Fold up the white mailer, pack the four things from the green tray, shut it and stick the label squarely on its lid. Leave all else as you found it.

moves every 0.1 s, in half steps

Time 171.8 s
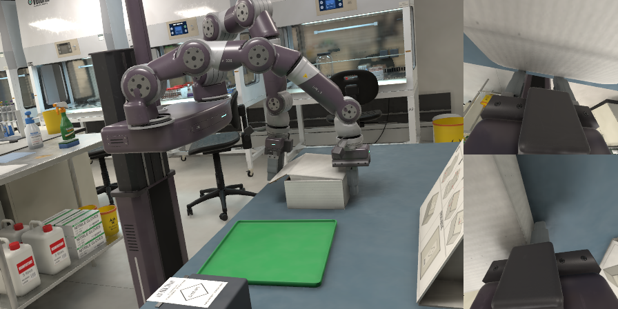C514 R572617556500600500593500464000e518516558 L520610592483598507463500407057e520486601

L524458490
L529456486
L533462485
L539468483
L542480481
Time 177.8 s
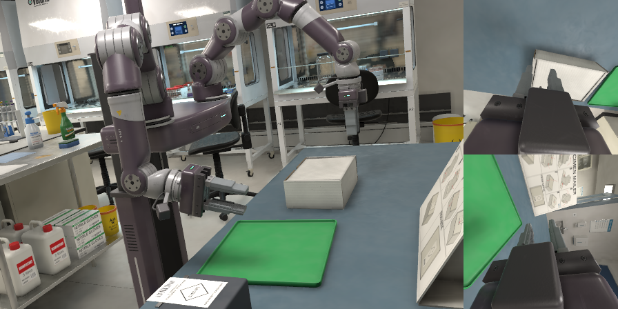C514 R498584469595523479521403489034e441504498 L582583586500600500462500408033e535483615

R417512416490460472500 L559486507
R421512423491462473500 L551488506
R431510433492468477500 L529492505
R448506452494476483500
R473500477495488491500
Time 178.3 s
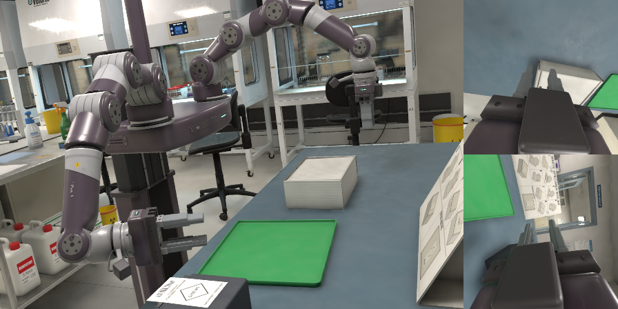C514 R479587450600501510501400499034e427534488 L592581587500600500462500408033e540488616

L499498504
hold
hold
hold
hold
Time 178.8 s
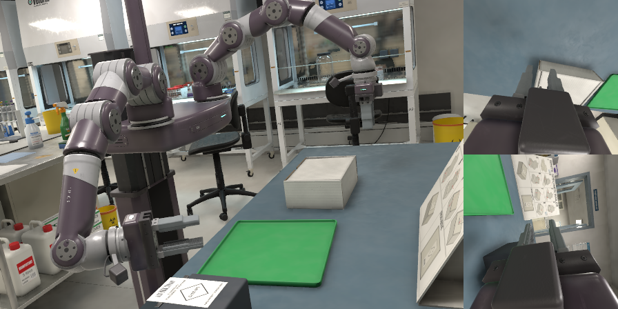C514 R479587449599500511500400500034e427537488 L592581587500600500462500408033e540488616

R501498502
R503498503
hold
R501496504
hold
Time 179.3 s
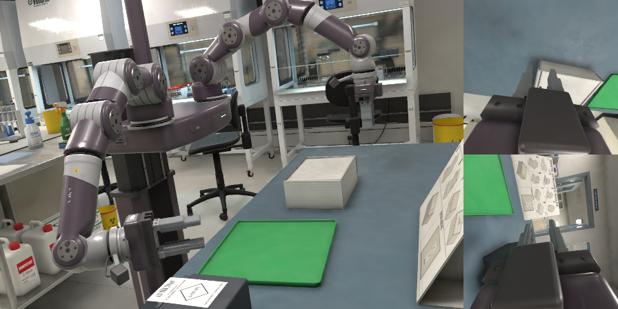C514 R479587449599500511500400500034e427536488 L592581587500600500462500408033e540488616

hold
B497496500
B491485500
B483472501
B475460501
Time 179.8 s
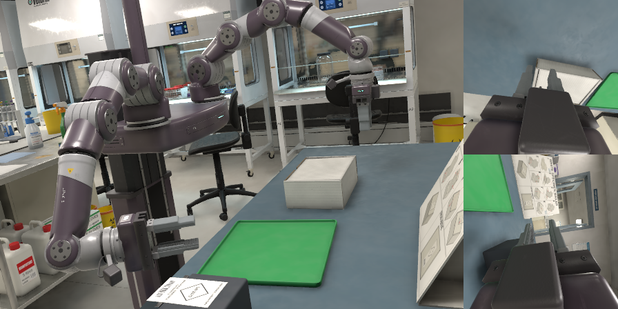C514 R475586446599501511501400500034e422536484 L588581585500600500462499408033e534488613

R487502494501500497500 B470453501
B468449501
B471453501
B475460501
B481470500
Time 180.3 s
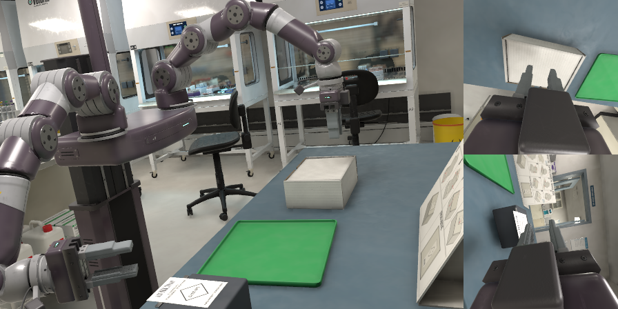C514 R450587429599499511499400499034e399537469 L563580567501600500462501408033e511488597

B490483500
hold
R506496506
hold
hold
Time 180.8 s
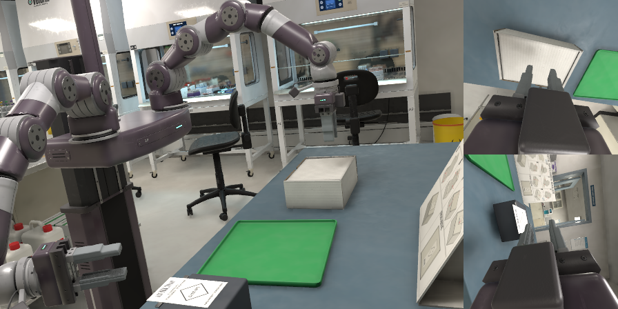C514 R447587427599500511500400500034e395536466 L560581566500600500462500407033e507488594

hold
hold
hold
hold
hold
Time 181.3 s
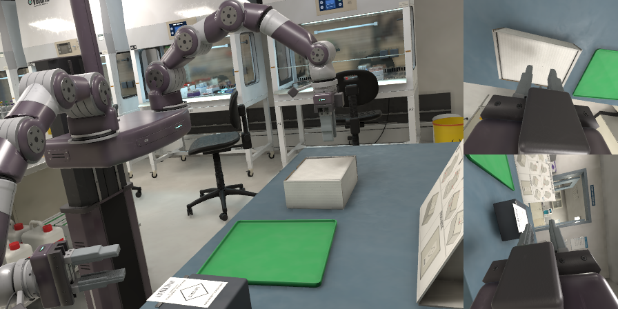C514 R447587427599499511499400500034e395537466 L560581565500600500462500407033e507488594

hold
R507524502
R517550501500498500500
R526564502
R528560501
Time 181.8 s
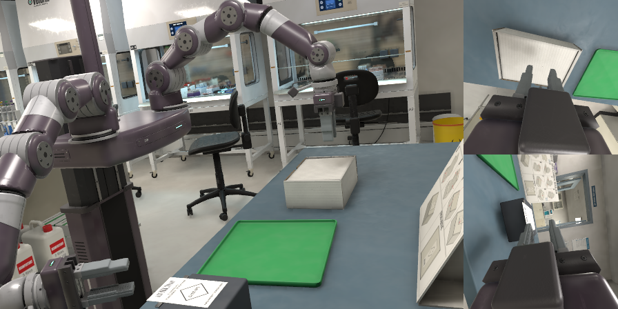C514 R450595426599499513499400500034e397547466 L560581565500600500462500407033e507488594

R533544504498500501500
R538524506
R539510508
R536502507
R522498503
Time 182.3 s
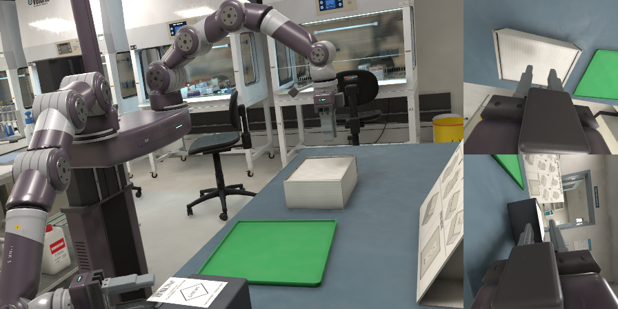C514 R459602427599500513500400500034e403554468 L560581565500600500462500407033e507488594

R508498504
hold
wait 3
R499496503
hold
hold
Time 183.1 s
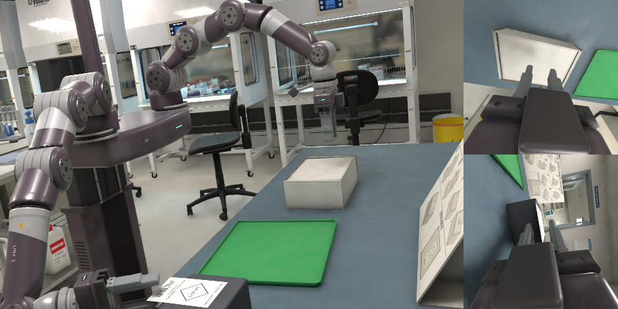C514 R461602427599500513500400500034e404553468 L560581565500600500462500407033e507488594

hold
R499496503500500500466
hold
hold
hold
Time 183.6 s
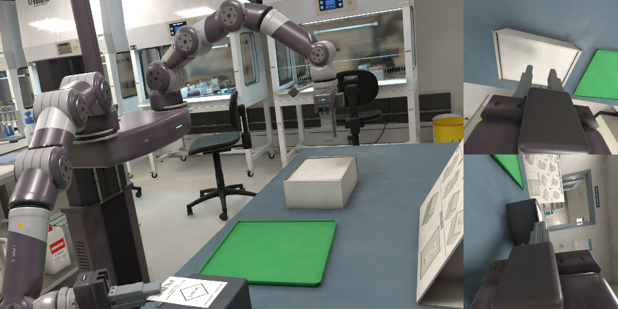C514 R461602427599500513500400500000e403553468 L560581565500600500462500407033e507488594

hold
hold
R499490504
R499474503
R499454503
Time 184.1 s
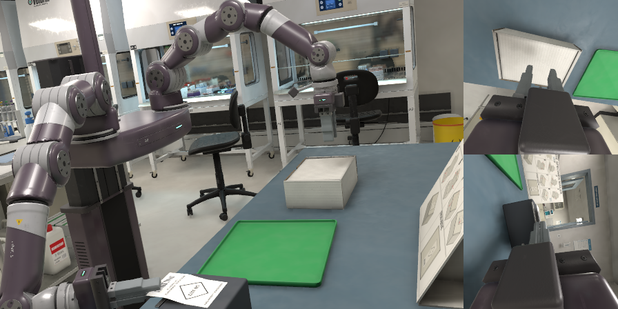C514 R461599427599500512500400500000e404551467 L560581565500600500462500407033e507488594

R497436505
R509434520
R529442543
R548462568
R558482584
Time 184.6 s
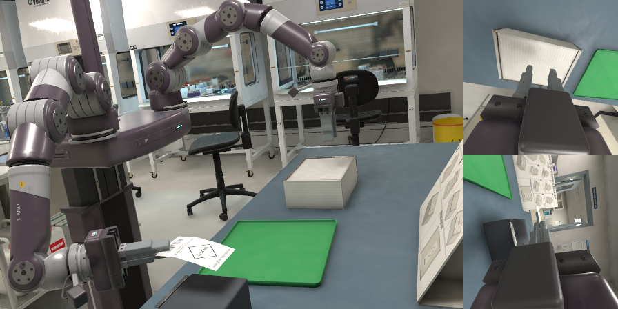C514 R468586437599500512500400500000e407530466 L560581565500600500462500407033e507488594

R560494591
R564498595
R563500593
R564500595
R564500595
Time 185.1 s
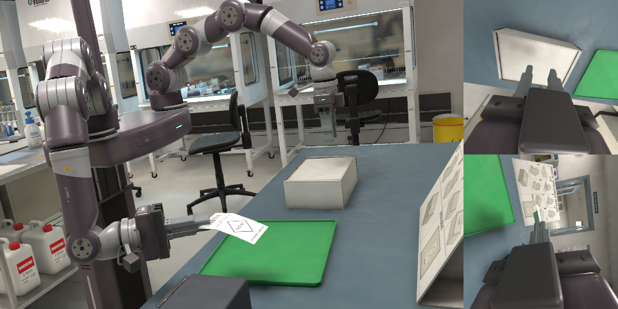C514 R484587460599500512500400500000e419522472 L560581565500600500462500407033e507488594

R564500595500500500500
R564500595
R561498593
R560498591
R559500592
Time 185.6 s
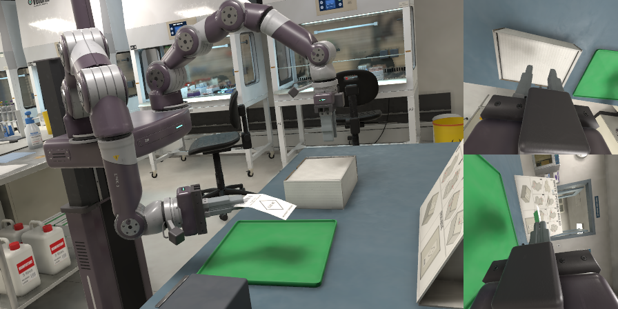C514 R500587484599500512500400500000e436519481 L560581565500600500462500407033e507488594

R557500593
R553500590
R552500590
R550500591
R547500590500500500500
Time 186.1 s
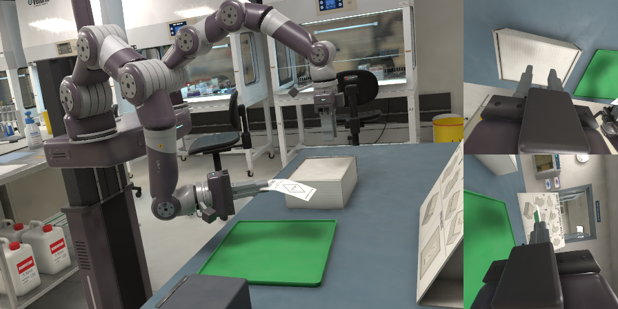C514 R514587508599500512500400500000e454520497 L560581565500600500462500407033e507488594

R545500590
R542498587
R540498588
R538500586
R536500587
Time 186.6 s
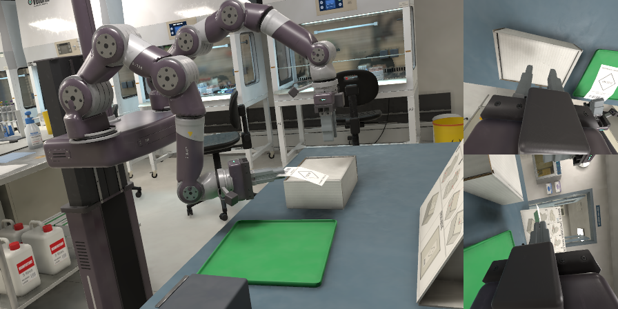C514 R525588531599499512499400500000e467520521 L560581565500600500462500407033e507488594

R533500586
R531500587
R529500585
R531498587498500501500
R531500585
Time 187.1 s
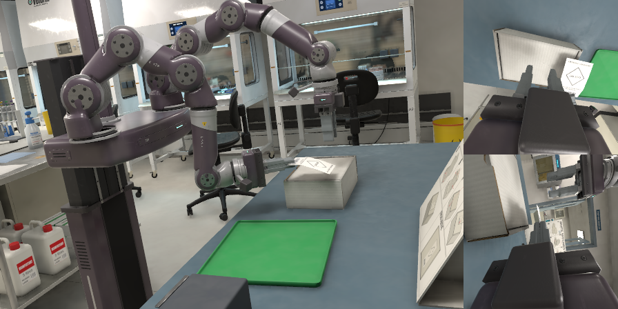C514 R532588551599499512499400500000e471520544 L560581565500600500462500407033e507488594

R531500585
R527500580
R524498572
R517500551
R509498527
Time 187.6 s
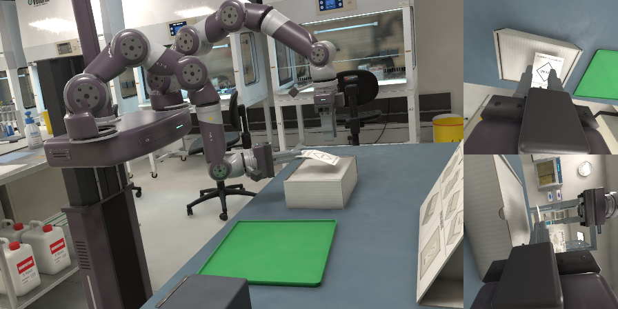C514 R540588572599500512500400500000e470521560 L560581566500600500462500407033e507488594

R501498508
hold
hold
hold
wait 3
R497498497
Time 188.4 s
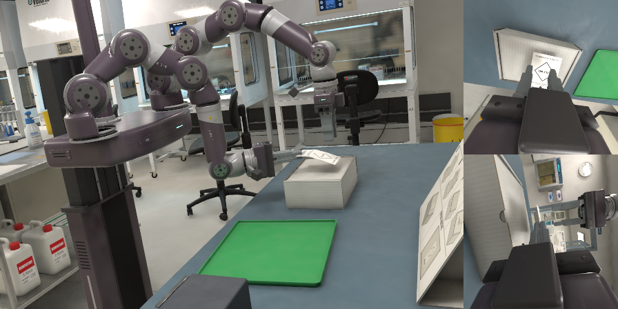C514 R540588572599500512500400500000e470521561 L560581566500600500462500407033e507488594

hold
hold
R496498499
hold
R498500501 L497502499
R502510506 L499518498
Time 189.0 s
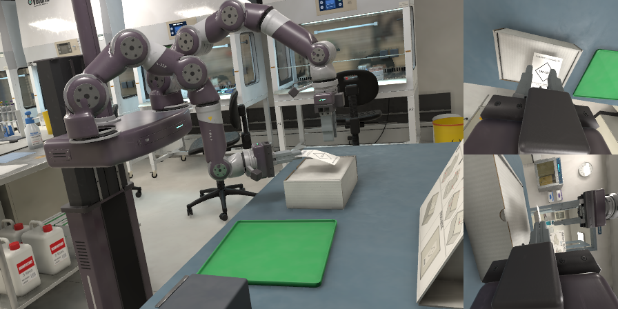C514 R540588572599500512500400500000e470521560 L560581566500600500462500407033e507488594

R504522511500498500500 L499536498
R503524509 L500548500500502500500
R501522504 L502548499
R497520499 L502548499500502500500
R496518499 L501546497
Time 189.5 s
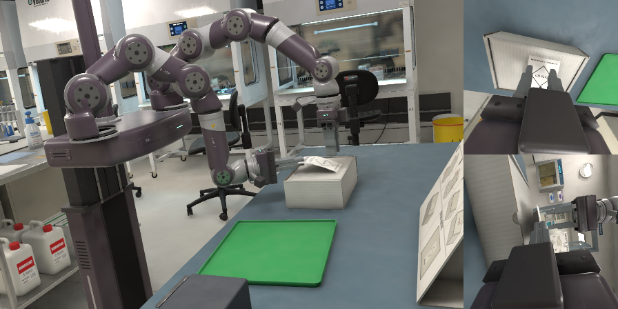C514 R541594573599500513500400500000e471528561 L561593565500600500461500408033e510496593

R496512499 L499540498
L497530499
L497522499
L497518499
L496516499
